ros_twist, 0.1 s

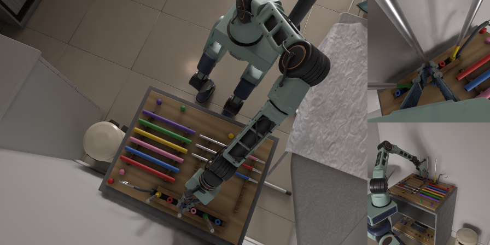R 727 206 128, 64 -7 -76, -12 -99 0, 10. Base. Camera 647 159 1100, -17 -14 -97, -60 80 -1

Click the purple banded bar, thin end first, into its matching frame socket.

twist: {linear: {x: 0.000, y: 0.000, z: 0.000}, angular: {x: -0.04, y: 0.01, z: -0.01}}
gripper: {position: 0.023}
cmd_vel: {linear: {x: 0.000, y: 0.000}, angular: {z: 0.00}}
